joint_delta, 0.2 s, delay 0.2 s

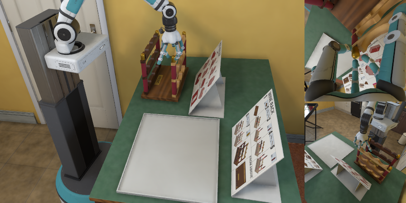R joints -24 27 104 -3 46 26, 560 211 291, 7 -2 -100, 100 -1 7, 38, tips 0 -27 147, 110 -36 132, 15 22 147, -16 22 147, -112 -36 130. Torso joints 862. Base. Camera 1048 -1117 1043, -35 72 -60, 92 38 -7

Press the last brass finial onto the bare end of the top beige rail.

R552430545501525498534t500482500i503499497m511514500r489515500l500500500 B500500500
